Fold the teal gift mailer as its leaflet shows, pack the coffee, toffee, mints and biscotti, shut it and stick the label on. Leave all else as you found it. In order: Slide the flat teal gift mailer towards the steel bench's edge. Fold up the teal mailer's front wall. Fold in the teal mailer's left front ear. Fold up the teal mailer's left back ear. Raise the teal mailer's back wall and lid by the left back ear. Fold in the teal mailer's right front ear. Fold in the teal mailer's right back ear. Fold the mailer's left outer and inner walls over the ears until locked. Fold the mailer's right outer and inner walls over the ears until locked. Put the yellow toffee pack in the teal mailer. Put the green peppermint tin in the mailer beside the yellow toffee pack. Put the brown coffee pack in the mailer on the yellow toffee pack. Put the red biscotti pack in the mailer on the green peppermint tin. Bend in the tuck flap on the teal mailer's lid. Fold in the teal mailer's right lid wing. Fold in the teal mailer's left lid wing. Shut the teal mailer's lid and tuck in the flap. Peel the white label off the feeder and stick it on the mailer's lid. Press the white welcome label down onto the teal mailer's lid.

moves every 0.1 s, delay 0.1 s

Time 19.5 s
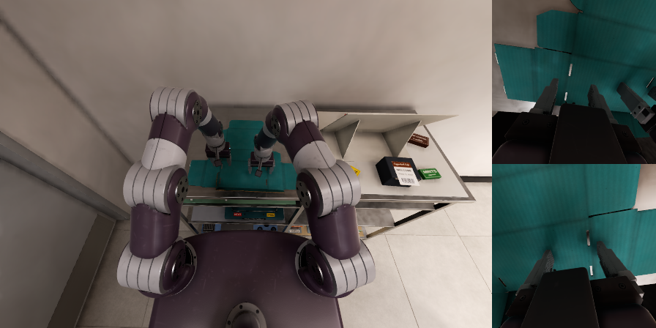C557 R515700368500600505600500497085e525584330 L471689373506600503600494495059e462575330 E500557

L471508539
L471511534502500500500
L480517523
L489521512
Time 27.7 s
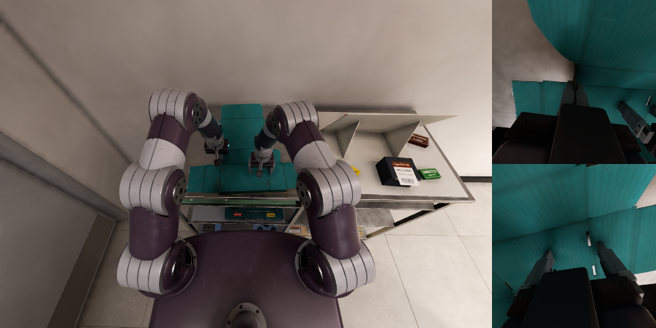C557 R515700367500600504600500499085e526584330 L469688380501597523600500496007e462574329 E500557

R500500501500500500500 L500500501500500500500
hold
hold
hold
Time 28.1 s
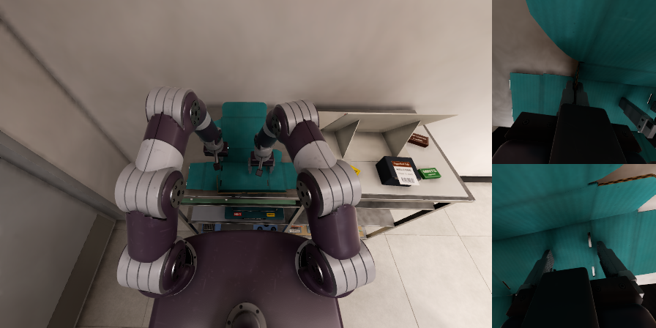C557 R515700368499600504600501499085e526583330 L469688378501597525600500496007e462573327 E500557

L500497498
R501501497
R501505498
R501508498 L500500500
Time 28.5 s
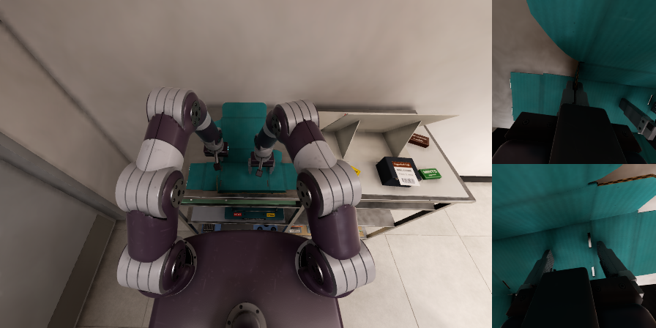C557 R515700367499600504600501499085e526583329 L469688378501597525600500496007e462573327 E500557

R501508498 L501503496499498500500
L501507491497496501500
L501511485496498501500
L501516478
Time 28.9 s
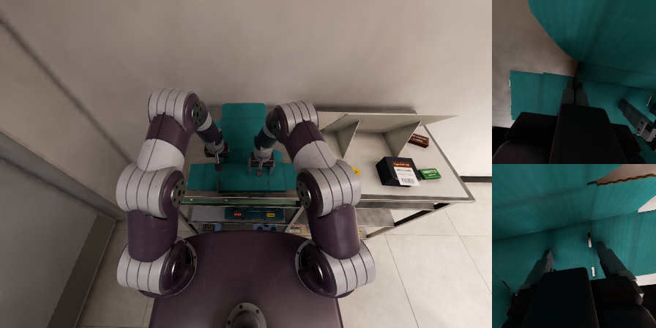C557 R515700368500600504600500499085e526584330 L469689377500597525600500499007e463574328 E500557

L500520477
L500522480
L500519487
L500514495
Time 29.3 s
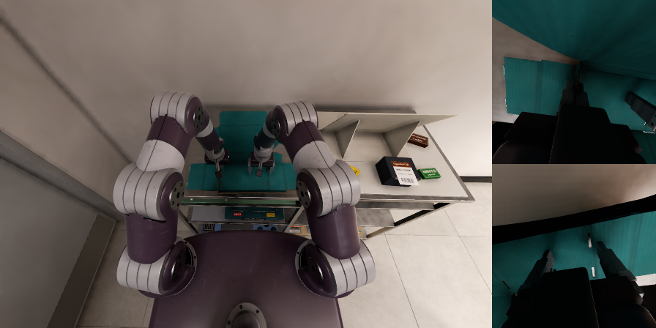C557 R515700369500600505600500499085e525584331 L469693371500597524600500499008e463576328 E500557

hold
L500508500
hold
hold
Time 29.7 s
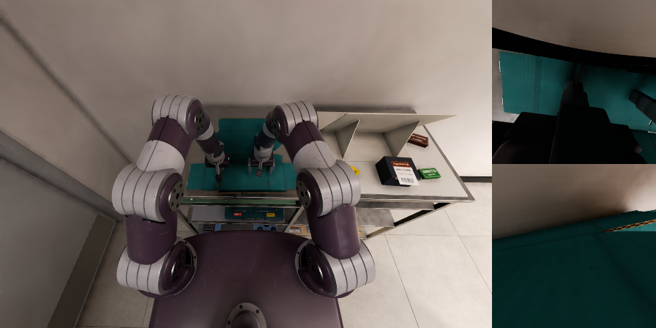C557 R515700369500600505600500499085e525584331 L469695369500597523600500499007e463577327 E500557

L500506501
R501504498499500500468
R501485497500500500500
R502465493503500501460
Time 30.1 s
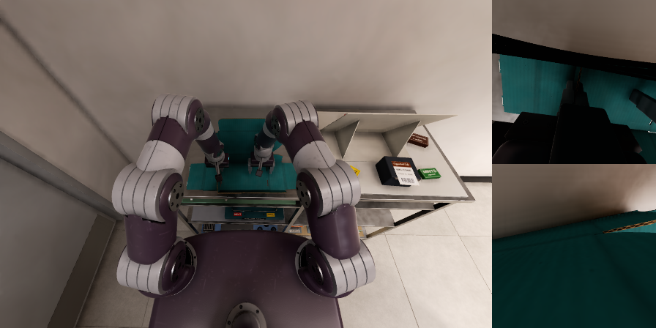C557 R515700367500600504600500499067e525584331 L469695369500597523600500499007e463577327 E500557

R502460485508500503486
R502468475512500505485
R503475472515500505500
R503479471516500505490
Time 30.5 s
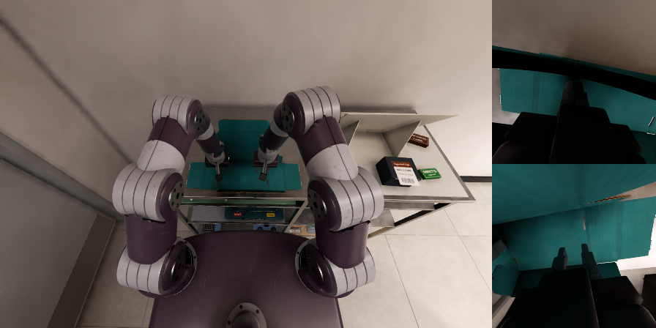C557 R516684360495598519600506499030e528568320 L469696369500597523600500499007e463577327 E500557

R503479471515499506500
R504481469513499505490
R506491460505498506500
R510502452496497507491
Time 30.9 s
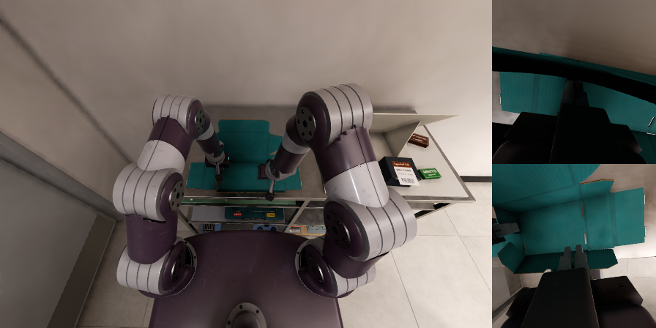C557 R518676346486591539599514503009e531558307 L469696369500597523600500499007e463577327 E500557

R514508450491496508500
R518512454490496508500
R525522472491497507500
R531532492492497506500
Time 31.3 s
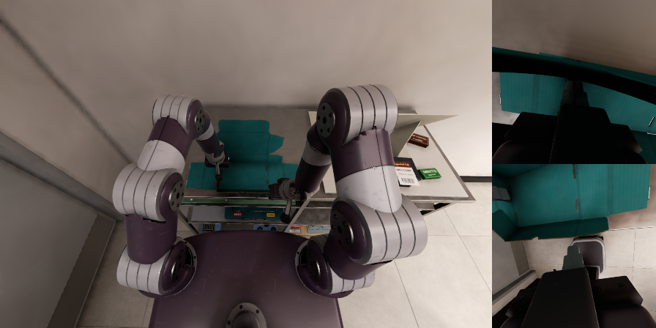C557 R525680326474592528596526506000e539557306 L469696369500597523600500499007e463577327 E500557

R526541504
R517542512499500501500
R511526522
R508506532499500500500
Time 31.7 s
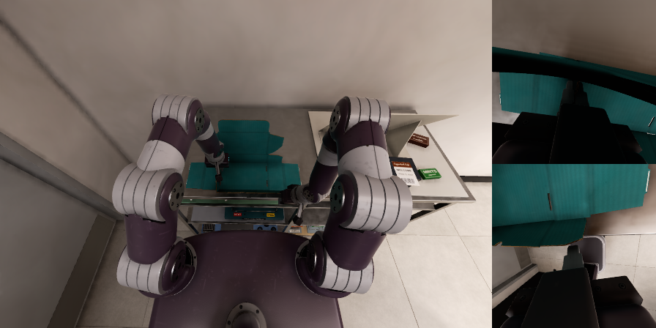C557 R535697329468592522595532506000e553574320 L469696369500597523600500499007e463577326 E500557

R504496537497500501500
R500494536495500501500
R491493533494500500500
R482492529493500499500
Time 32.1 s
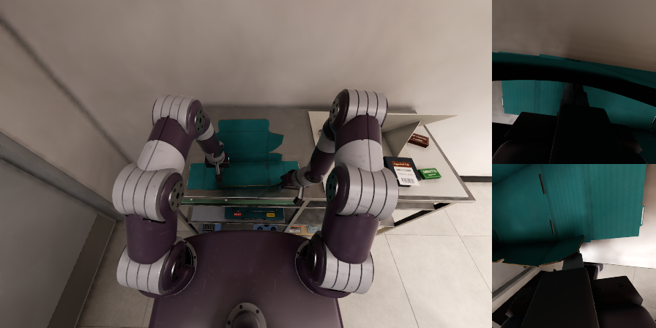C557 R536696345466593516594533505000e555574326 L469696369500597523600500499007e463577327 E500557

R473492522492500498500
R467493514491500497500
R465497503491501496500
R466501492491501496500
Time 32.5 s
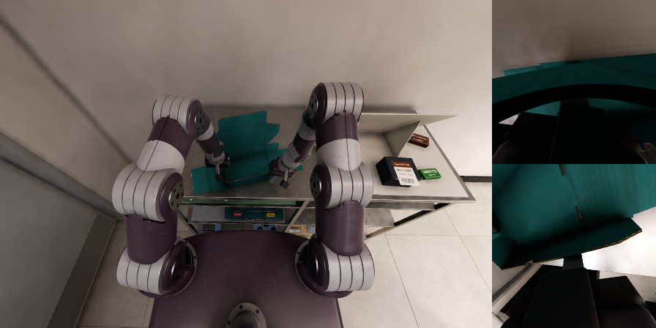C557 R524693353470595504595530501000e544572330 L469696369500597523600500499007e463577326 E500557

R469504483494500497500
R475507478
R487505484
R497501493500500500500
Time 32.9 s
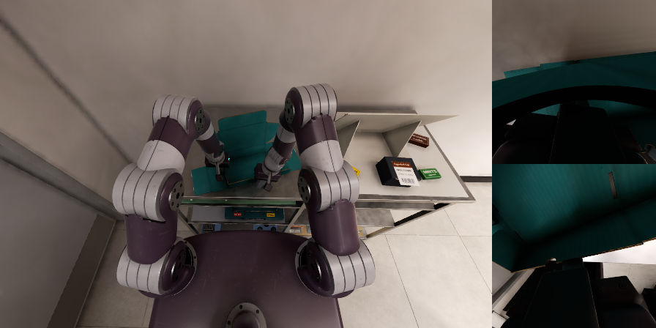C557 R512696346474596497597526499000e531573329 L469696369500597523600500499006e463577326 E500557

hold
hold
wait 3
R499499499
hold
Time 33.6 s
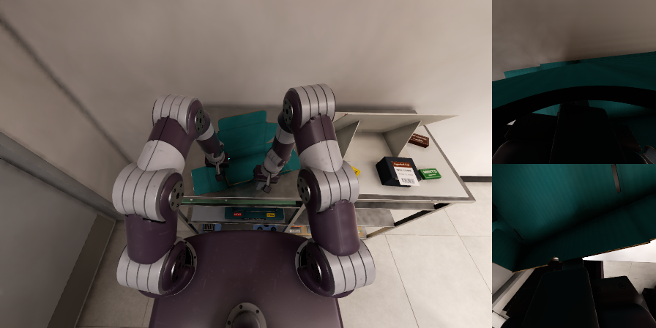C557 R511696345474596497597526499000e530573329 L469696369500597523600500499006e463577326 E500557

hold
hold
R508482495502500500500
R517464493504500501500
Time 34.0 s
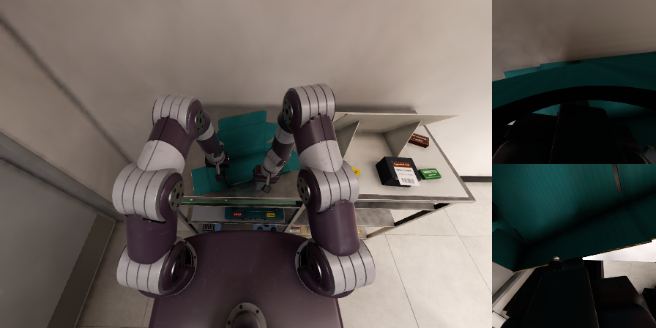C557 R511695345474596497597526499000e530573329 L469696369500597523600500499007e463577326 E500557

R522463505505500501500
R523470521506500501500
R519487534
R514504540
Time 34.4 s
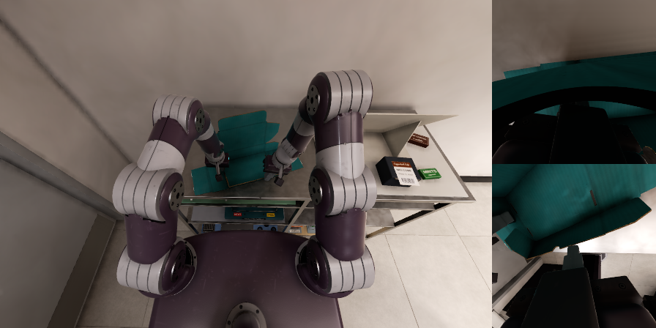C557 R521680351472596506596528501000e538561322 L469696369500597523600500499007e463577327 E500557

R507525531 L499501497
R502539517 L499499498
R499539507 L500498498
R498531502 L500499498
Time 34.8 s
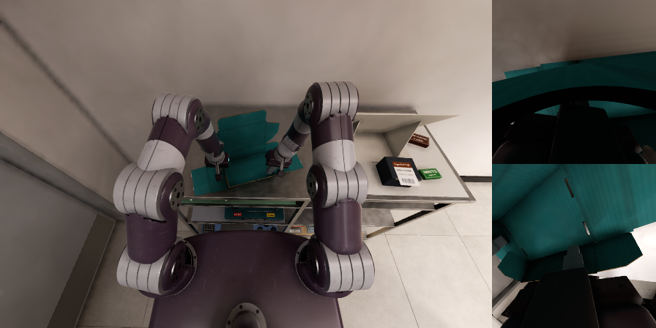C557 R524693362472596505596528501000e541572329 L469696368500598521600500499007e463577326 E500557

R500517496
R501505490
R498500483
R494501477
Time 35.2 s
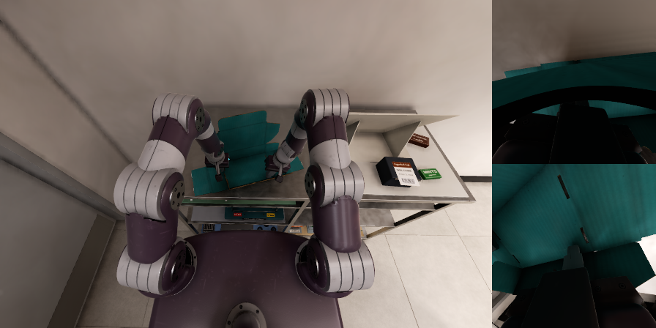C557 R523699360472596506596528501000e541578333 L469696368500598521600500499007e463576326 E500557

R491502474500500500500
R489503474
R488503475
R488502478
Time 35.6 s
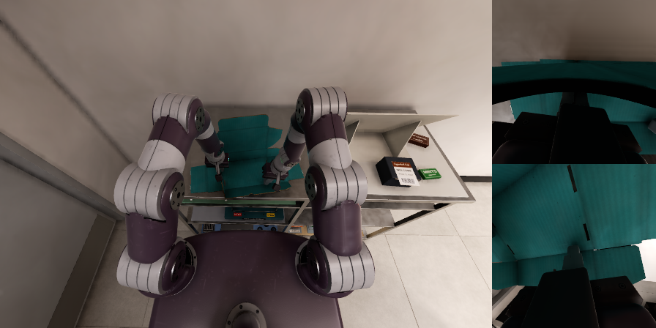C557 R520698351473596507596527501000e538576331 L469696368500598521600500499007e463577327 E500557

R490502483
R493502488
R496502492 L500503500
R499498496 L500507500
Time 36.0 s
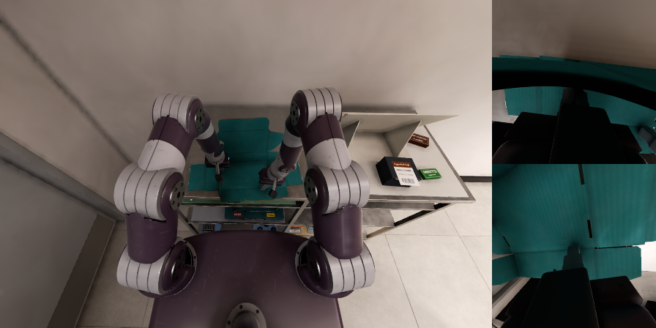C557 R516699346473596506596527501000e535575329 L469696368500598521600500499007e463577327 E500557

R501479499501504500500
R503459501504509500500 L499506500
R504451498506513499500
R506455493507514499500
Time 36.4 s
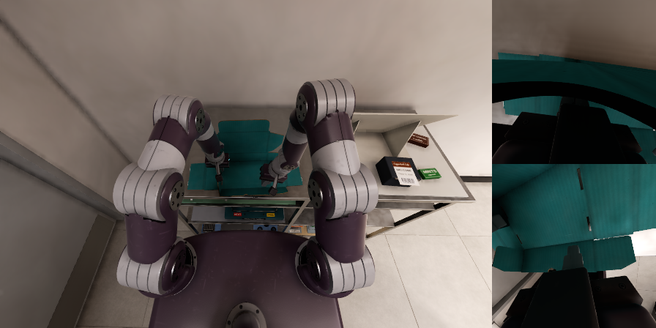C557 R517687346473596513596528493000e535567324 L469696369500597522600500499007e463578327 E500557

R504471494505509500500
R501491497501503500500
hold
hold
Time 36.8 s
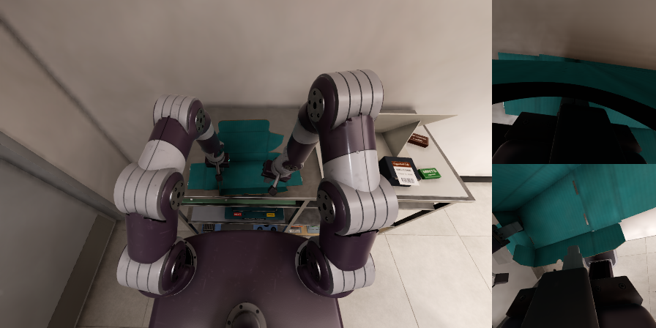C557 R519677344476595521595528484000e536556313 L469696369500597522600500499007e463578328 E500557

R499499500
hold
R505501490501498500500e504499500
R514504473502493501500 L499506499
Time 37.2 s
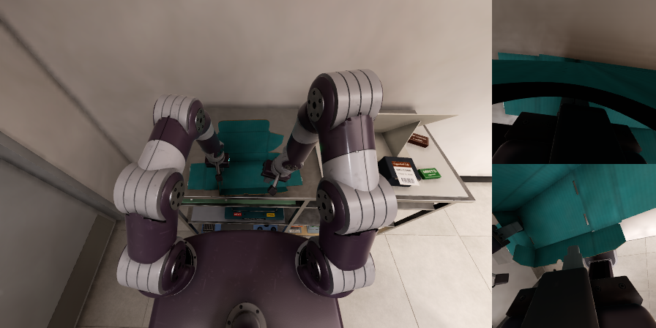C557 R519677344475595521595528485000e536556313 L469696369500597522600500499007e463578327 E500557

R522506462503489501500
R525508459504488501500
R526515471503489501500
R528526488502490501500
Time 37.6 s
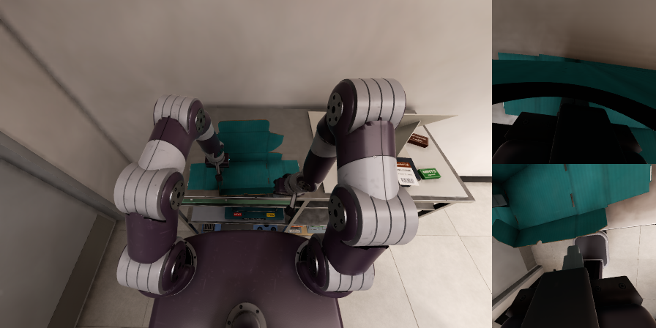C557 R529681328471593521595530501000e544557311 L469697369500597522600500499007e463578328 E500557

R524536502502492500500
R515542510
R508531516500499500500
R506508522
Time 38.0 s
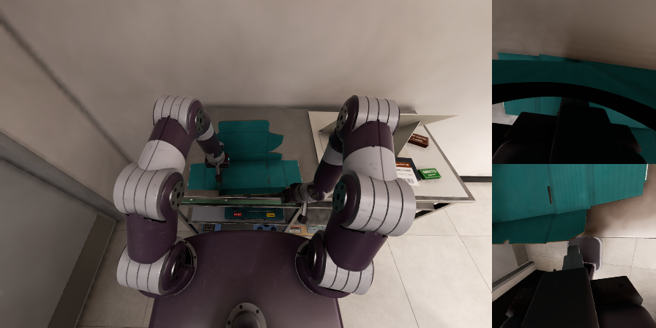C557 R537697329468592520595531511000e556573319 L469696369500597522600500499007e463578327 E500557

R505492527
R503490528498500500500
R500493529497500501500
R498496529496500501500
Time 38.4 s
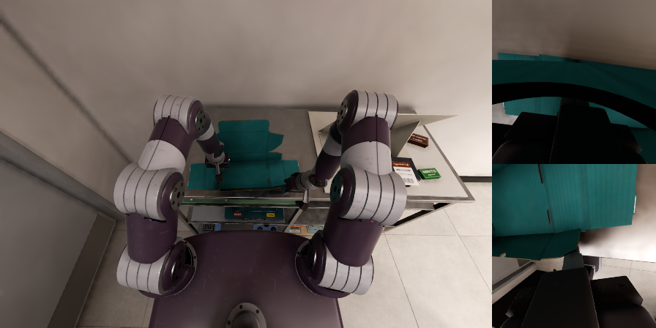C557 R540695341467593518594532510000e558573324 L469697369500597522600500499007e463578328 E500557

R492497528495500500500
R486498525495500499500
R479499521495500499500
R475498516494501498500
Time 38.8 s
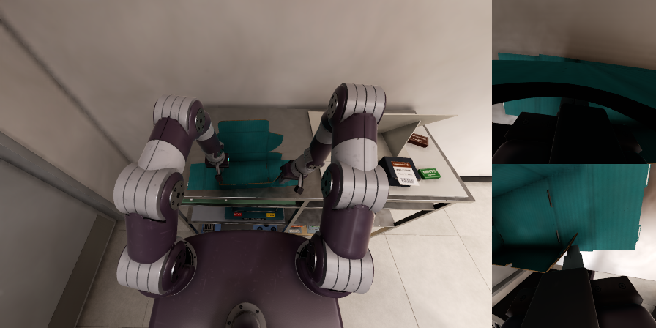C557 R535693352467594511594533508000e554572329 L469697369500597522600500499007e463578327 E500557

R473498509493501497500
R472499504493501497500
R471500498493501497500
R472502492494500497500
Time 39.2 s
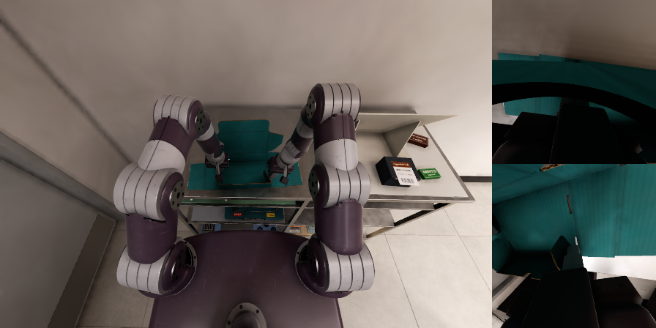C557 R523693356471596501596529504000e543573331 L469697369500597522600500499007e463578327 E500557

R476504485495500498500
R480506480498500499500
R487506482500500499500
R494502490
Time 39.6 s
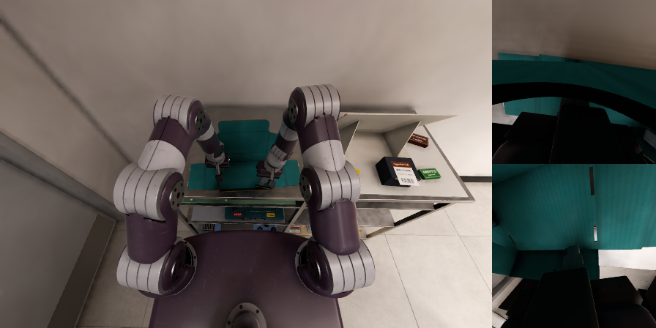C557 R514696349474597496597526503000e533574331 L469697369500597522600500499007e463578327 E500557

hold
hold
R500500500
R498490502503498502500
R495473507508493504500
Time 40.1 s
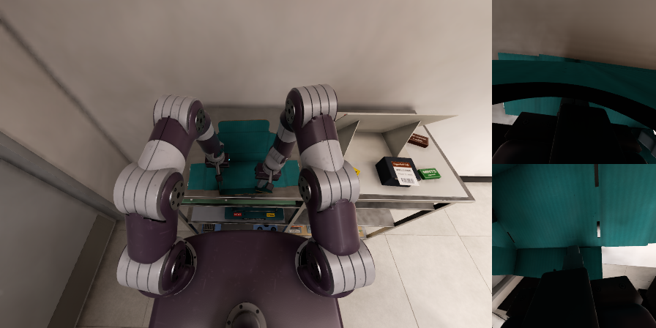C557 R513696348474597496597526503000e532574330 L469697369500597522600500499007e463578327 E500557

R496463510511490505500
R500463511512489505500
R509473513512489505500
R520485514512488506500
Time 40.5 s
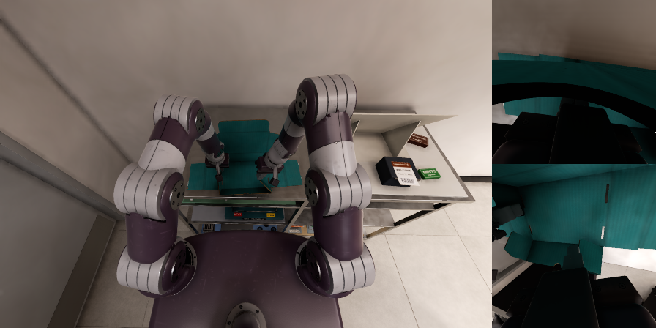C557 R512682352468594507593530520000e535563323 L469697369500597522600500499007e463578328 E500557

R529493516512488506500
R533496516512489505500
R533497515512489505500
R533497516513489505500
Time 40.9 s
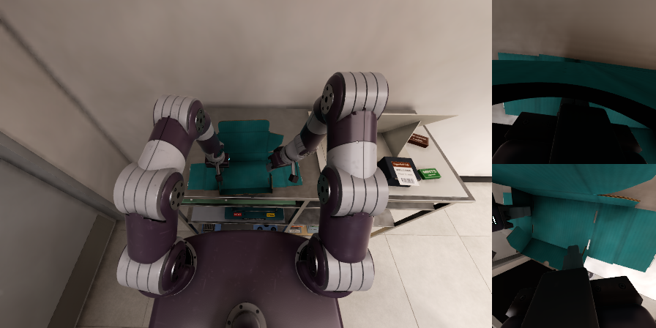C557 R524677358458589517585532541000e547562322 L469697369500597522600500499007e463578327 E500557

R530500516513489505500
R527504517513489505500
R523509519512489505500
R519513521512489505500
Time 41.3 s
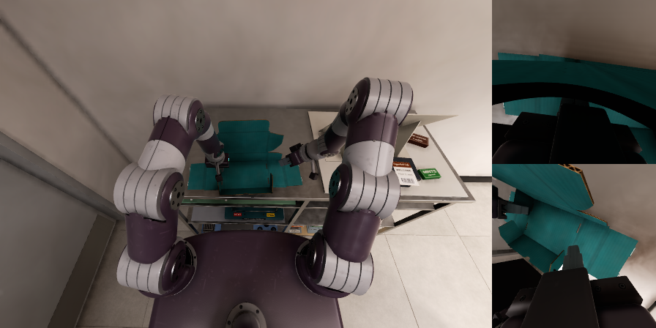C557 R537678365447581526574529561000e561567324 L469697369500597522600500499007e463578327 E500557

R517515521512489505500
R517515520513489506500
R517515521513489506500
R517515522513490505500
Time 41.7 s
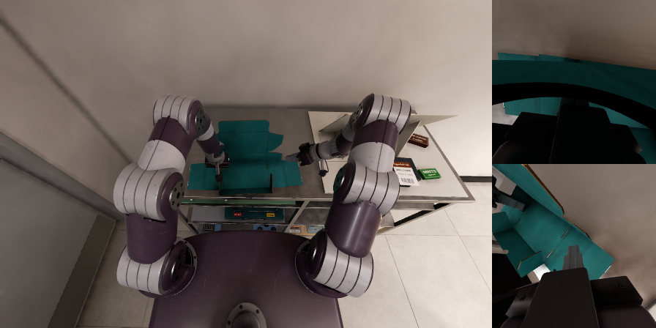C557 R546684374435571529559522578000e572581329 L469697369500597522600500499007e463578327 E500557

R511513522510492504500
R499509523
R491506526
R489505527
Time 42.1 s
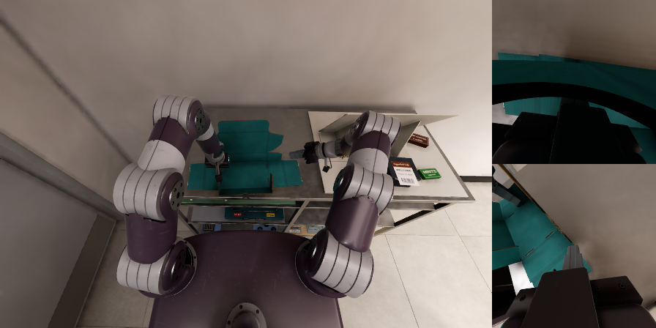C557 R551690384428562530548514587000e577596333 L469697369500597522600500499007e463578327 E500557

R480504521
R466504509
R467503494499503499500
R483502479497508499500
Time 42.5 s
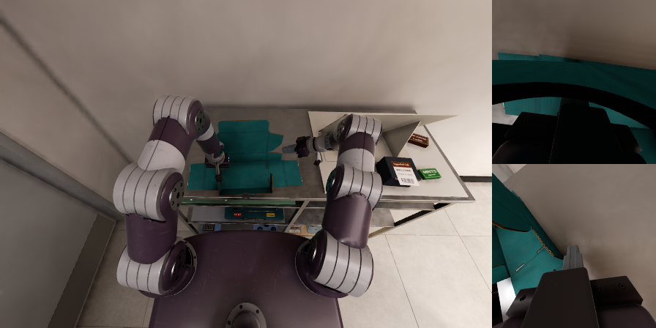C557 R542692393428562530548514587000e570600337 L469697369500597522600500499007e463578327 E500557

R495500471495511500500
R498499470494512500500
R496499474492512500500
R492500479490513500500
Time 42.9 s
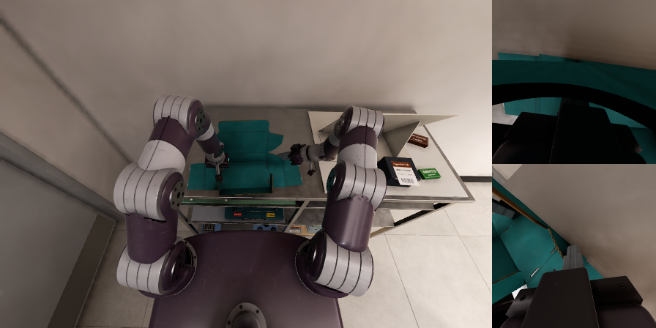C557 R538693382433565537560518578000e568592335 L469697369500597522600500499007e463578327 E500557

R490500484490513500500
R489499486490513500500
R488499487489513501500
R486499488489513501500
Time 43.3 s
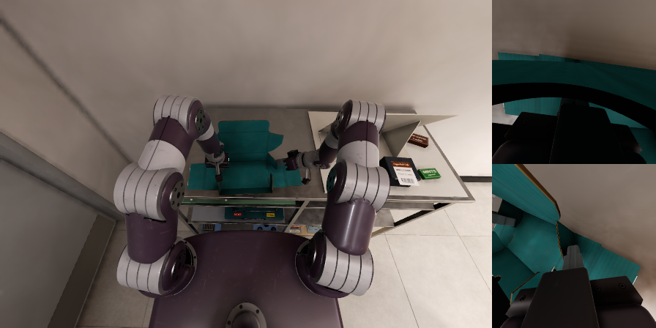C557 R534693375441570540575529560000e564586333 L469697369500597522600500499007e463578327 E500557

R484500490490513500500
R483499492490513500500
R482499494491513500500
R479500497492514501500
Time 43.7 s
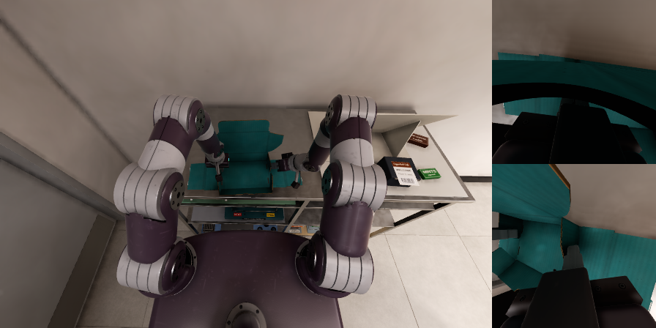C557 R528693370449576540585537538000e555581332 L469697369500597522600500499007e463578327 E500557

R476500502493514501500
R476500508494514500500
R476499514495513500500
R476499519497511499500
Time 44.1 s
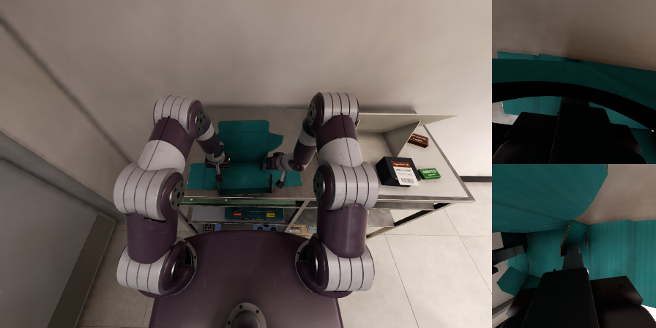C557 R519693371457580542590541513000e544579332 L469697369500597522600500500007e463578327 E500557

R482499516499508499500
R492499508
hold
hold
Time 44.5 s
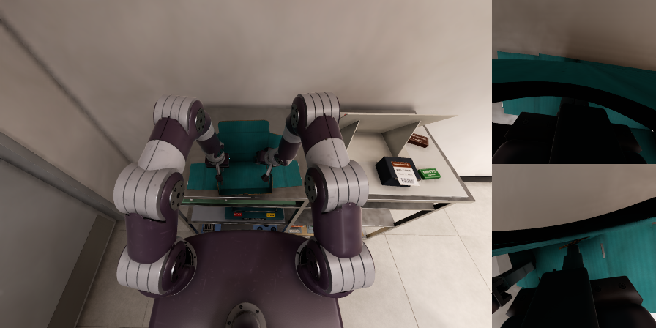C557 R512693377463582544591541501000e536579332 L469697369500597522600500499007e463578327 E500557

R500486492502500495510
R500472484503500491513 L499505499
R502470479504500489500 L499500500498500500500
R506473477504500488514 L500496499496500500500
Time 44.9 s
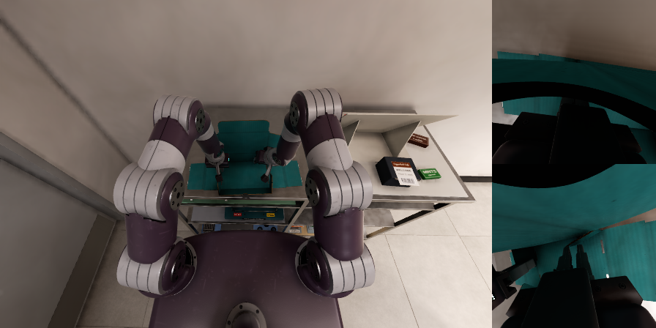C557 R512687374469583546594535502013e533573327 L469697369500597522600500499007e463578327 E500557

R511476473503500488500 L500496499497500500500
R514479470503500489511 L500497499
R517485468503500488500
R518493469503500488503
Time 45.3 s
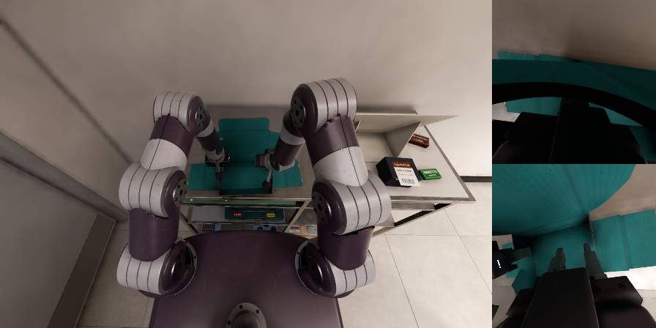C557 R516676362483584551598518503038e531561314 L469696368500598518600500499007e463576328 E500557

R518506472503500489500e496497493 Le501499504
R517519478503500490500
R511529487 L499505501502500501500
R503535495500500498495e488534532 L499510500504500500500
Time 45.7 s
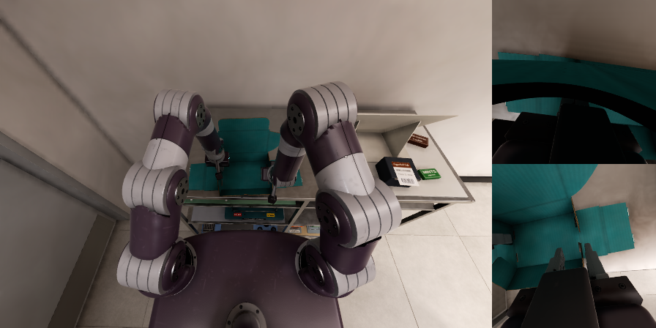C557 R523679352497584555600502503041e528562312 L469696368500598518600500499007e464576330 E500557

R500537502e490538533 L499507499503500500500
R499536508e493537525
R499524513
R499510517
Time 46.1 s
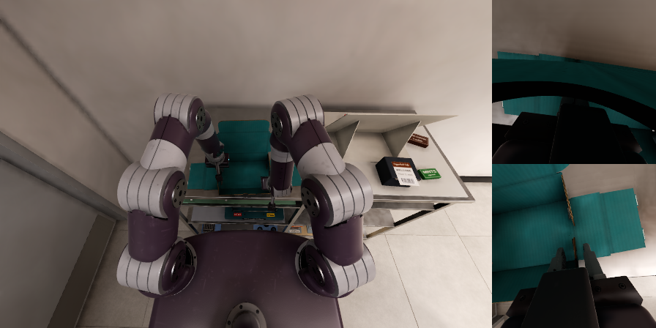C557 R524694353498584555600500503036e524577324 L469696369500597522600500499007e464577328 E500557

R499502529
R498500539500500500492
R499503533
R500506522500500500488
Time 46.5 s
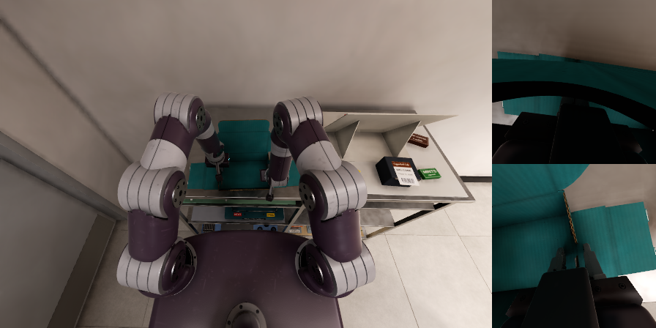C557 R524697365498584555600500504032e526580328 L469697369500597522600500499007e464577329 E500557

R499506512
R499506505 L499505498
R500505501 L500500499497500500500
R500505501501500500480 L501496498496500500500
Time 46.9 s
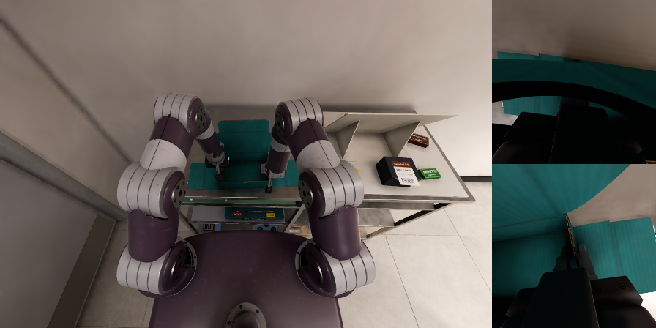C557 R523699372498584554600500504020e527582330 L469696369500597522600500499007e463577329 E500557

L501495499497500500500
hold
hold
hold
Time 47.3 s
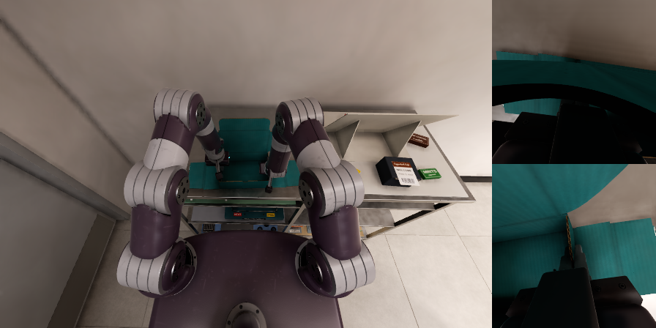C557 R523698372497584554600501504007e528582330 L469695369500598519600500499007e464576330 E500557

hold
hold
hold
L500499498500500500511
L500498498501500500500
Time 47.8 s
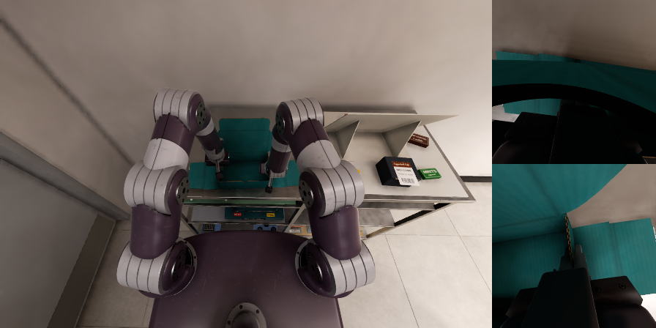C557 R523698372497584554600501504007e528582330 L469695369500598519600500499009e464576330 E500557

hold
hold
hold
hold
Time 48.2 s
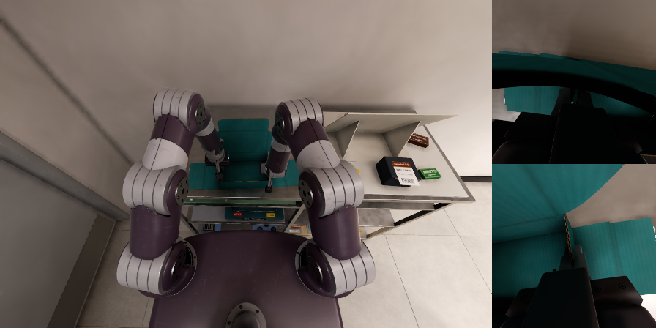C557 R524698372498584554600500503006e527582330 L469695369500598520600500499018e464575329 E500557

hold
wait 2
L500499500500500500511
L500492498
L500482496
